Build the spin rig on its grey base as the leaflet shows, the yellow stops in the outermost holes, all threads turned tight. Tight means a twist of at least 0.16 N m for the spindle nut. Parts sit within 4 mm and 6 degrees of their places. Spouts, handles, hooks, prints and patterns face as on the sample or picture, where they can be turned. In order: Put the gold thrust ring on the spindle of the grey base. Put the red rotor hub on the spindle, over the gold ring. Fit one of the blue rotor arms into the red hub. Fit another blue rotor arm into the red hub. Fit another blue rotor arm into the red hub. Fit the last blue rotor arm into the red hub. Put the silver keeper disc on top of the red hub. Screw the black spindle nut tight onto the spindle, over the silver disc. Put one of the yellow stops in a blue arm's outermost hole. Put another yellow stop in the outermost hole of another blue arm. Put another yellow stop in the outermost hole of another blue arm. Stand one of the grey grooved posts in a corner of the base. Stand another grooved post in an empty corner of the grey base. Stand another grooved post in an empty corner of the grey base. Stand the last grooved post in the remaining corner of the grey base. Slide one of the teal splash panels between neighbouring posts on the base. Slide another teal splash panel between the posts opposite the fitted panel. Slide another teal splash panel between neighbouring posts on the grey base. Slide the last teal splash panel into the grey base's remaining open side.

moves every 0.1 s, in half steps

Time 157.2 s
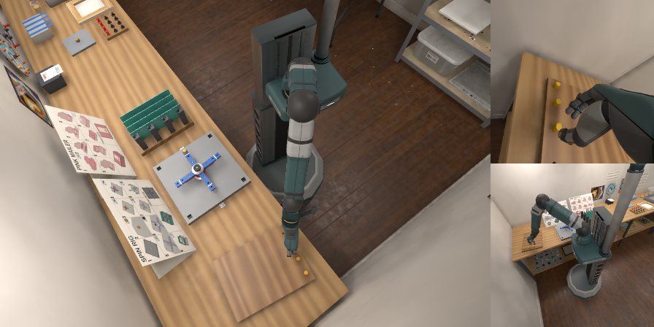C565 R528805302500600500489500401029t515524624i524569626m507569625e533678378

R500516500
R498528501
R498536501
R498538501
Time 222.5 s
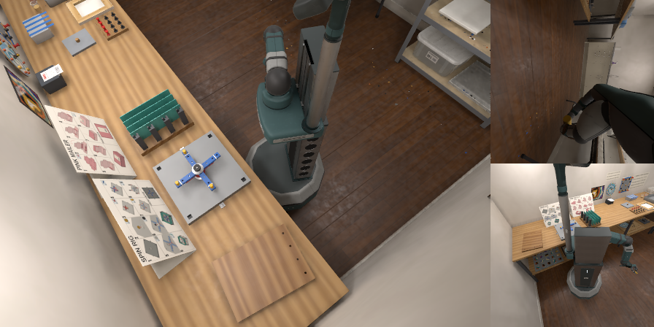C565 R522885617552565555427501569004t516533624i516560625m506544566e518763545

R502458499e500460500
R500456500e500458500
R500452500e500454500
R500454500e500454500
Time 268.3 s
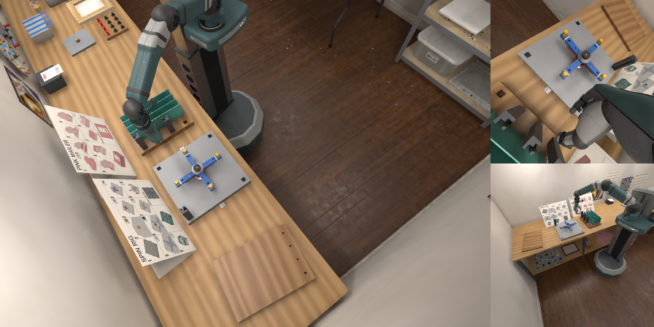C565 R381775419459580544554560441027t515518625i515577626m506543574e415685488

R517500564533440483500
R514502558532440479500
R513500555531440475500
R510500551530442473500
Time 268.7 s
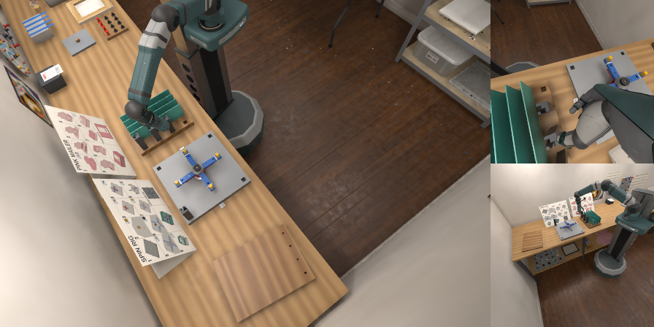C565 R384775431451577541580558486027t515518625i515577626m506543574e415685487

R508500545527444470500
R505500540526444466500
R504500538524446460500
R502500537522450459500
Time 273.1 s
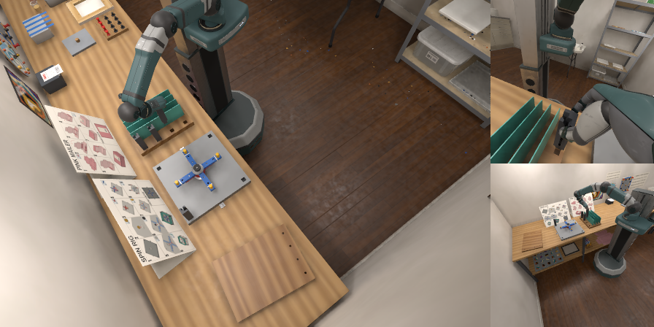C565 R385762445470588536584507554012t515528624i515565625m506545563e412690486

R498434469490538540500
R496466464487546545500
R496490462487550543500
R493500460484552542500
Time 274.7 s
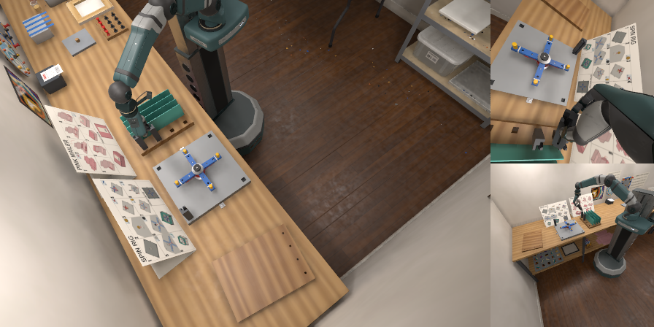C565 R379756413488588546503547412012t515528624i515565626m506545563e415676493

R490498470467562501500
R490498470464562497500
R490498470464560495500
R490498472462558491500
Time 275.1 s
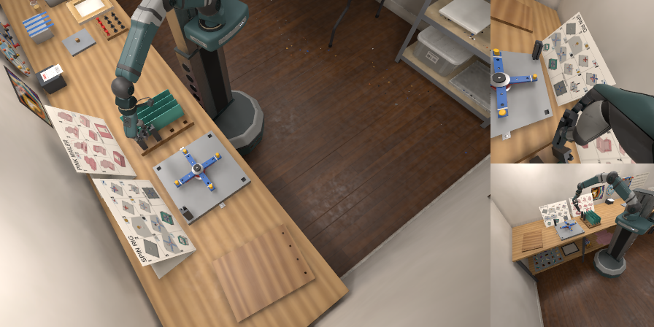C565 R377756407506596526467526409012t515528624i515565626m506545563e415670497

R488498472460556490500
R488502472459554486500
R490510472458554484500
R491536473460548482500
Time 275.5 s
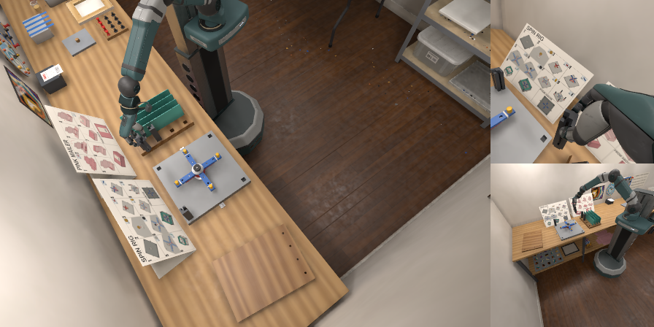C565 R376757399520598491433507426012t515528624i515565626m506545563e416667500

R492568477462542483500
R494596485474528486500
R498604492485516492500
R499586496
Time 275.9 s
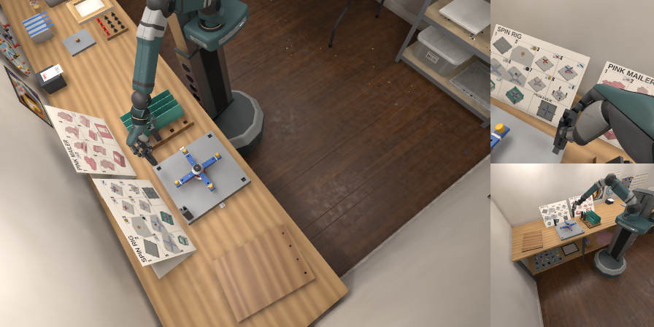C565 R375775394525591467419501442012t515528624i515565626m506545563e413675495

R500558500
R499530502498500501500
hold
hold
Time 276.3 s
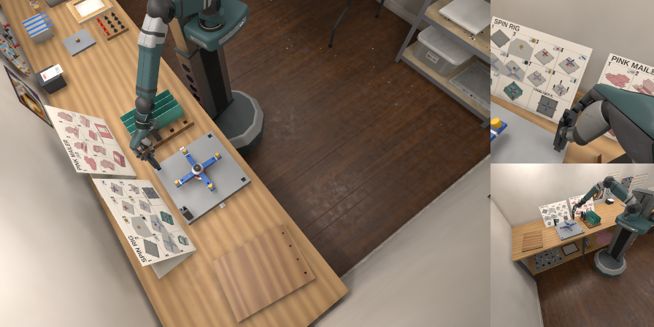C565 R375783394525590465418501443012t515528624i515565626m506545563e412679492

R500498500
hold
R500502500
R501504502
R499510502
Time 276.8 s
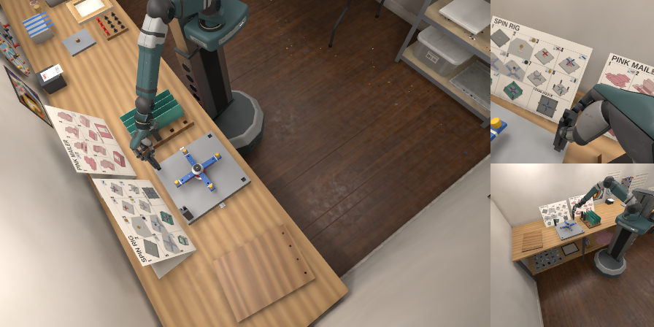C565 R375783394525590465418501443012t515528624i515565626m506545563e412680492

R498516501
R500518500
R500514500
R500512500
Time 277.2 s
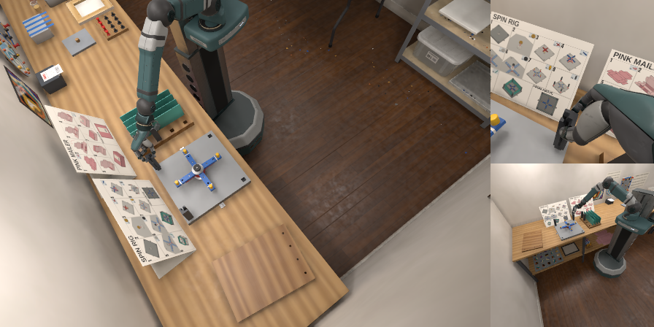C565 R375787394525590465418501443012t515528624i515565626m506545563e411682491

R500512500
R500514500
R499516502
hold
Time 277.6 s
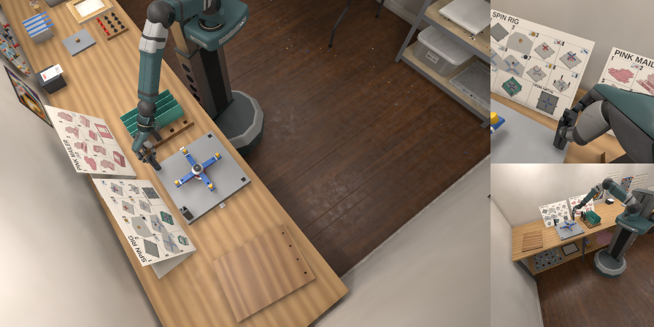C565 R374789394525590465418500443012t516528624i515565625m506545563e411683490

hold
R501508502502500499500
hold
Rt501517495i503483494
R500510500t502526491i505474490
R500514500t502529490i505472489
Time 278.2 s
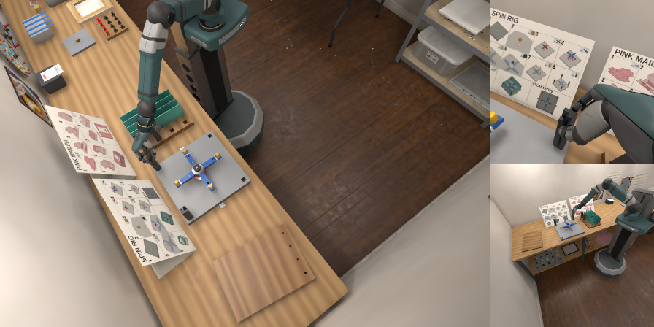C565 R374789394525590465418501443011t517528624i519564626m506545563e411684490

R501518502t501529489i503472488
R501524502
R501528502
R501530502
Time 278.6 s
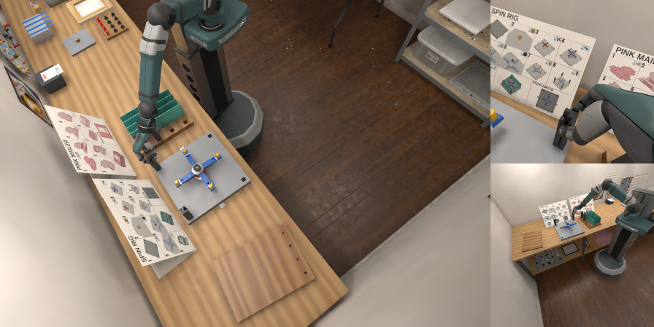C565 R374792394525590465418500443011t516529624i515564625m506545563e410685489

R501528502
R501526502
hold
hold
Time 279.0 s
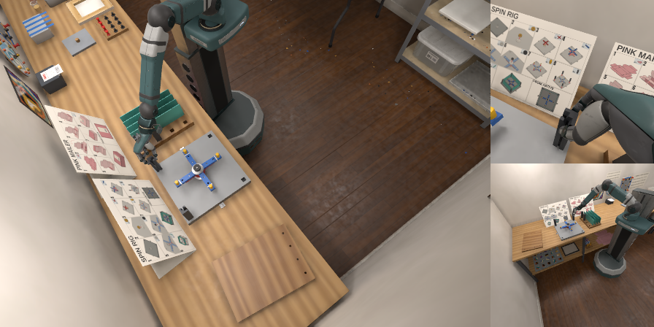C565 R374793394525590465418500442011t516529624i515564625m506545563e410686489

R500508500
R500502500t501522493i504478492
R500502500t500507498i501492498
Rt501499500i500501500
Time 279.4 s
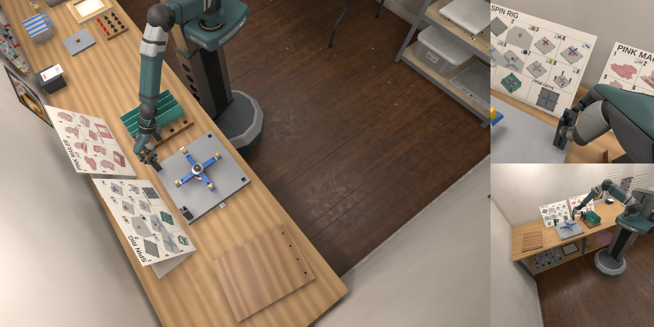C565 R375793394525591466418501442012t516527624i515565625m506545563e410686489

R500502500t501497500i500503500
R500498500t500496500i500505500
R500490500t500488500i500512500m500501503
R500478500t499490500i500510500m500498507
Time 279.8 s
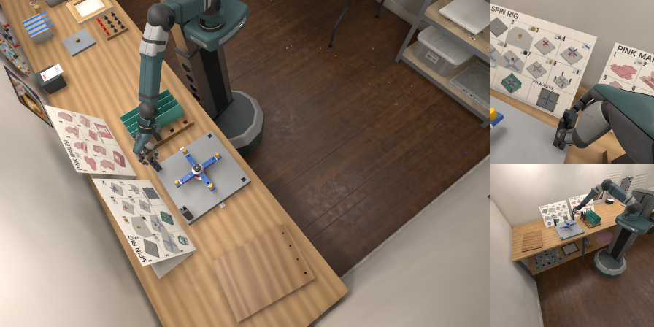C565 R375792394525591466418501442025t516519624i515574626m506545565e410685489

R500468500t499494500i500506500m500498508
R500462500i500501500m500499507
R500462500
R500466500m500501503
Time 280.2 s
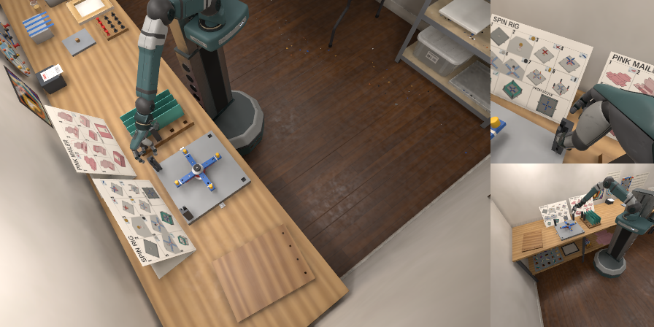C565 R374784394525591466418501443029t515516624i515577625m506543573e411681492

R499482502
hold
R500500500
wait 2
R502500499
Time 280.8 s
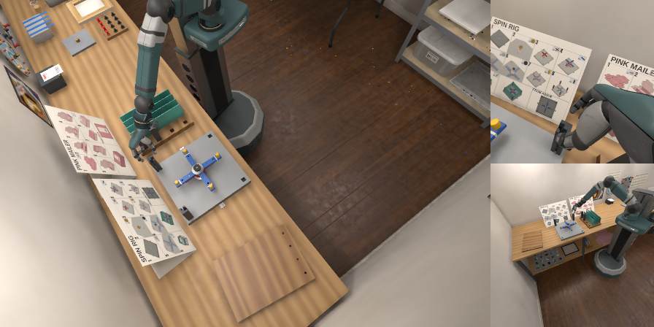C565 R374782394525591466418501443030t515516624i515577625m506544574e412679492

hold
R502500499
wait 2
R500482508t500503500i500496500
R498466523502500501500t501509499i501491499m500500498
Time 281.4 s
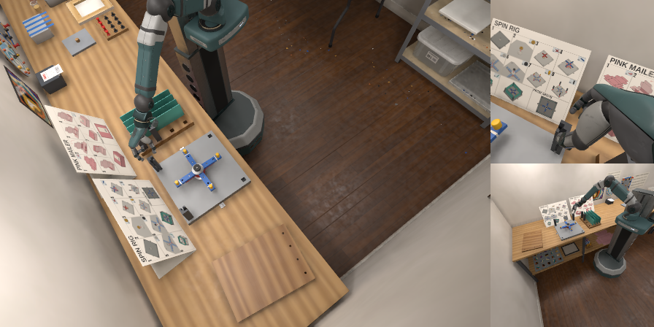C565 R375780395525591466418501443027t515517624i515575625m506544574e412678493

R493472560505498505500t500501500i500499500m500499500
R488488594508498508500i500503500m500500501
R485496614510498508500m500500501
R487500620510498508500
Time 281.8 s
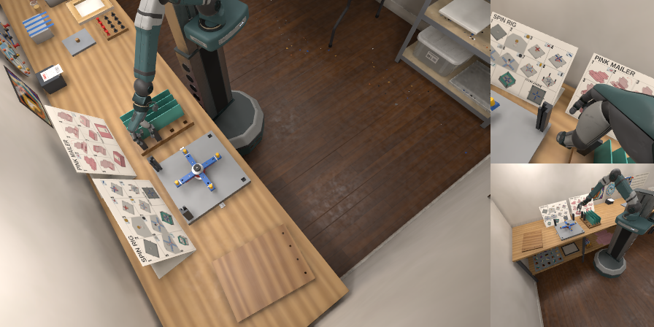C565 R372777416520594471419500441027t515518624i515576625m506544574e412667502

R488502617510498508500
R487508607512500507500
R489524573509500504500
R493536537
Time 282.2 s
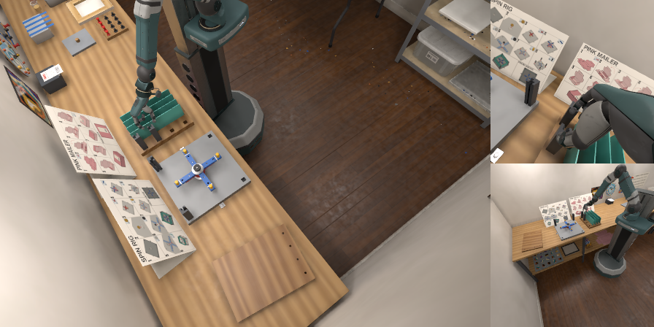C565 R369779434516596477419500441027t515518624i515576625m506544574e411660511

R497526513502500501500
R499510504
hold
hold
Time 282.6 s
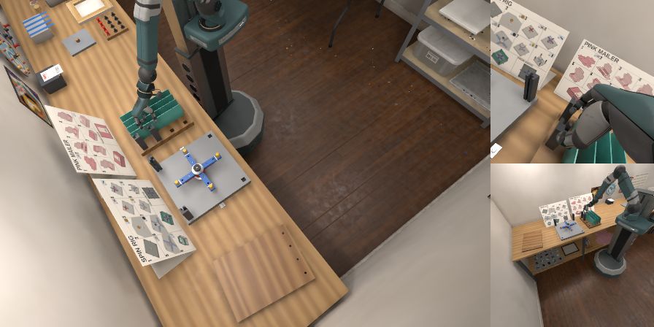C565 R369783436516596478419500441027t515518624i515576625m506544574e410661510

hold
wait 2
R498500501
R498500499
hold
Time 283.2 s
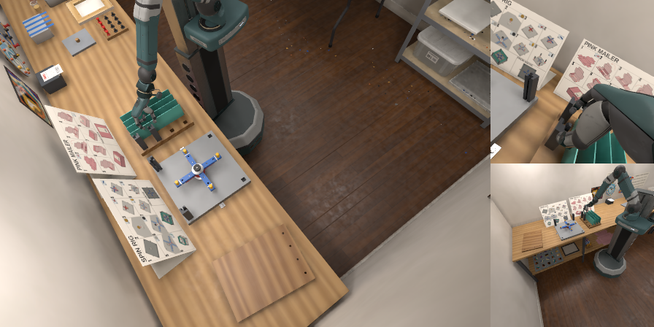C565 R369783436516596478419500441027t515518624i515576625m506544574e410661510

hold
hold
R501514502
R501528502
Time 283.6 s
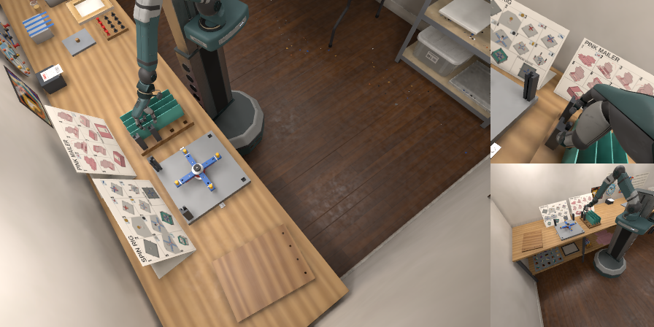C565 R369785436516596478419500441027t515518624i515576625m506544574e410662509

R500534500
R500534500
R500528500
R500520500t500506500i500495500
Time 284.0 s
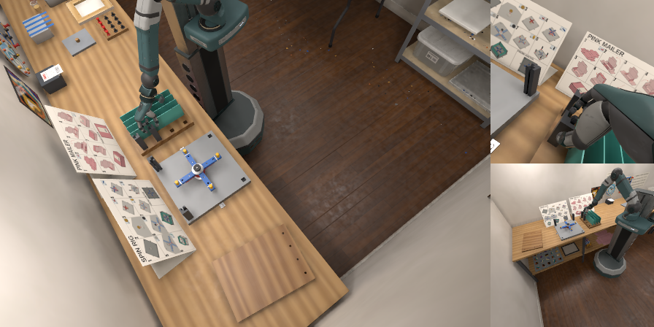C565 R369791436516596478419500441027t515518624i515576625m506544574e407666506

R500512500
Rt500505500i500495500
Rt500504500i500495500
R500500500t500504500i500495500
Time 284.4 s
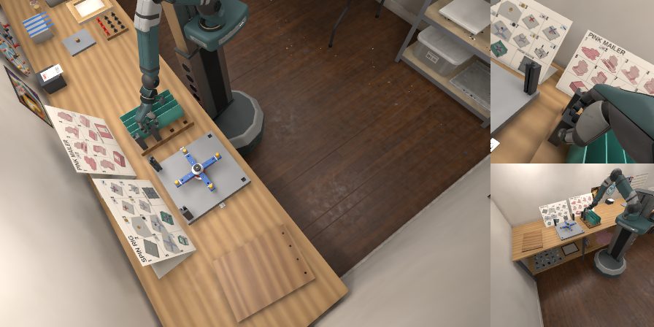C565 R369792436516596478419500441017t515524624i515569625m506544574e407667505

Rt500504500i500495500
Rt500504500i500495500
Rt500501500i500499500
Rt500504499i500496499m500500499
R500498500t500509497i501491497m500500497
R500486500t501513496i502487496
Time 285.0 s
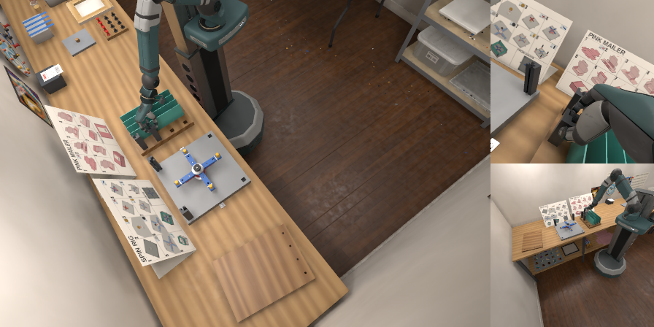C565 R369792436516596478419500441013t515527624i515566625m507544573e407667505

R500468500t501512497m500500497
R501442502t501512497m500500497
R500418500m500500497
R500398500m500500497
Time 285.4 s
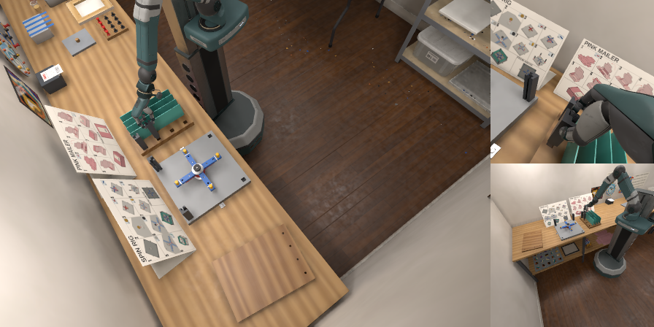C565 R369781436516596478419500441012t515528624i516565625m507544569e411660511

R502390499
R502408499m500500497
R502436499
R500468500m500500497
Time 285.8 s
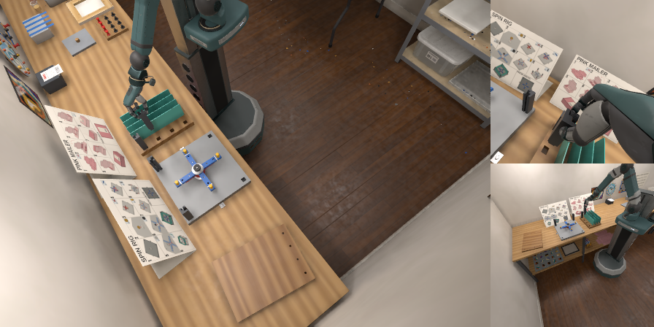C565 R369761436516596478419500441012t515528624i516565625m507544566e417651521

hold
R500498500
Rm500501498
R500500500 B501500502
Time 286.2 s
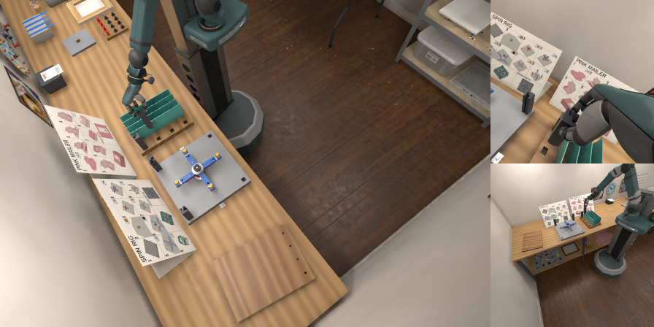C565 R369760436516596478419500441012t515528624i516565625m507544564e418650521

B507500511
B518500527
R505500497 B529501545
R507500496500500500500 B537502557
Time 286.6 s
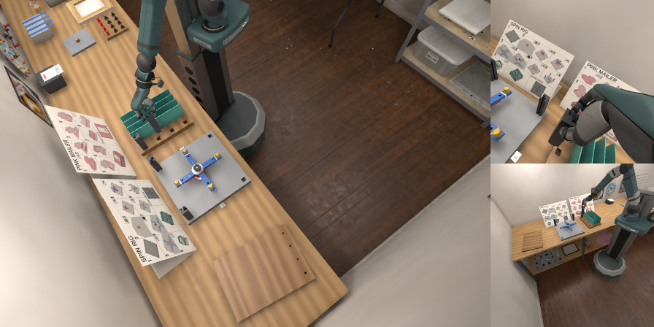C565 R379760430517596479422500437012t515528624i516565625m507545562e427650516

B540502561
B538502556
B530501546
B520501530
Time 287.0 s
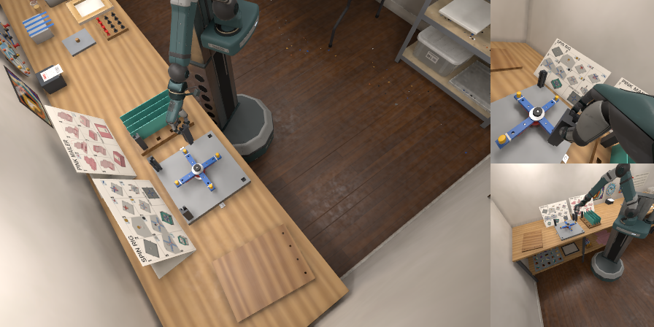C565 R422760413521596482436500424012t515528624i516565625m507545562e449650507

B509500511
R494498502t502512497 B507500496
B514500485
B526500476
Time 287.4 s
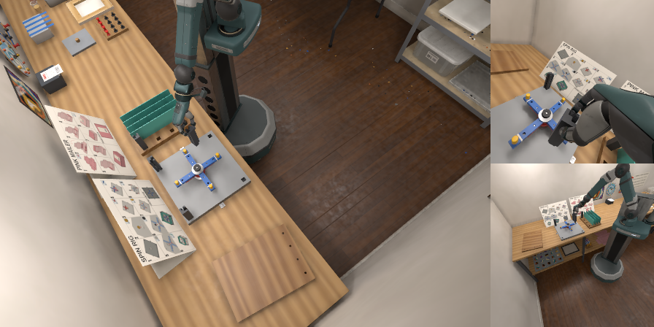C565 R426760411521596482436500423012t515528624i516565625m507545562e453650505

R505502497500500500500 B537499467
B546499459
B553498454
B560498449
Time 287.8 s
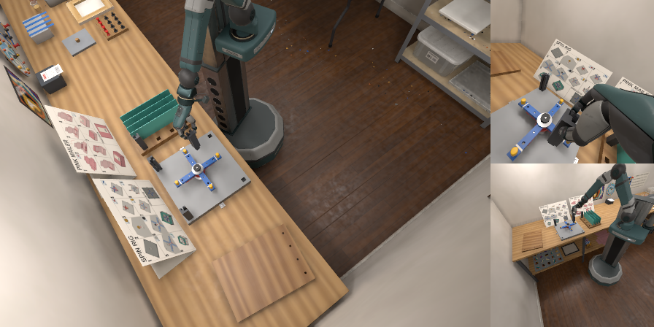C565 R427760406519596480427500431012t516528624i516565625m507545562e465651497

R502500499 B564497446
R500500500500500500500 B566497443
B567497442
B566497444
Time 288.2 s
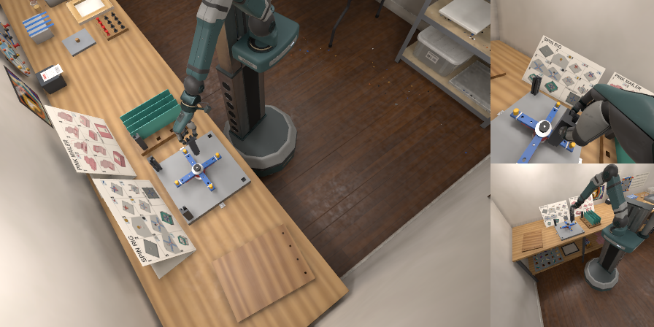C565 R427760399515596477417500445012t516528624i516565625m507545562e480651482

B564497446
B558497450
B552497455
B545498462
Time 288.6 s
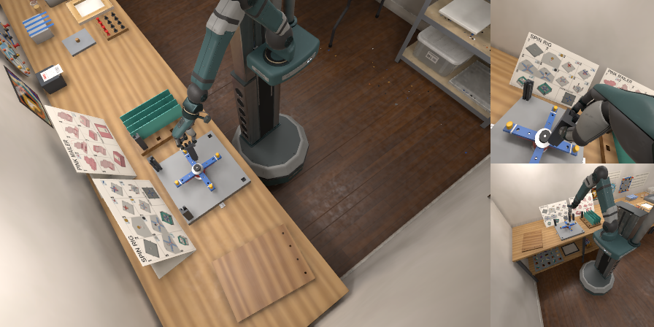C565 R426760393511596475409500458012t516528624i516565625m507545562e491650467

R500498500 B536499471
B526499479
B516499487
R499500502
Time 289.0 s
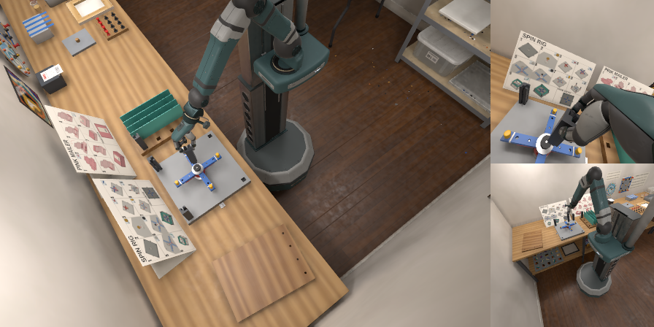C565 R426760389510596474406500465012t516528624i516565625m507545562e495650458

hold
hold
hold
hold
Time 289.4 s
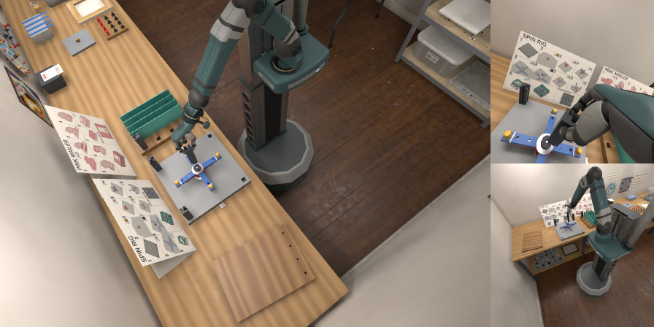C565 R426760389510596474406500465012t516528624i516565625m507545562e495651458

R518506497500498500500 B500500500
R538514494499496498500
R562524485498494499500
R582534482497490497500
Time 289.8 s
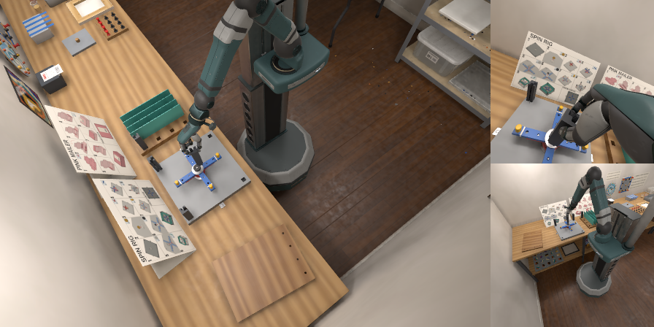C565 R434763388511596474408500462012t516528624i516565625m507545562e497650457

R596540478497488497500
R601542477497488495500
R605542476497486495500
R605542476497484495500
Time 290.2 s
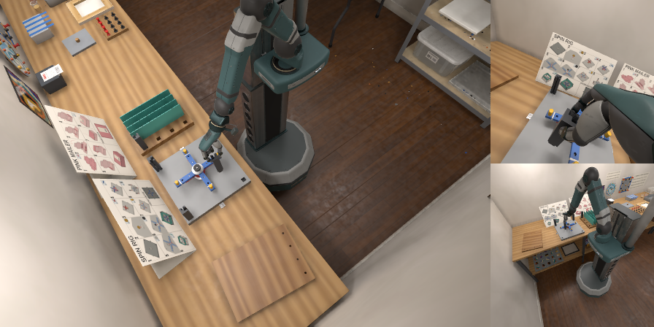C565 R452771384516595473411502455012t516528624i516565625m507545562e501650453

R601540477498484494500
R592538479498486494500
R568534484497490497500
R542528489498494499500
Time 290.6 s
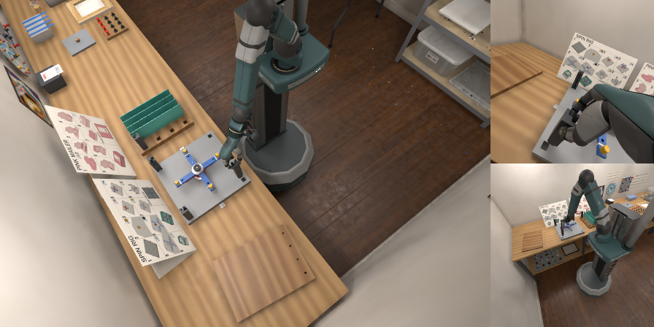C565 R473781380522594473417503445012t516528624i516565625m507545562e504653446

R519516493499496498500
R508506498
hold
hold
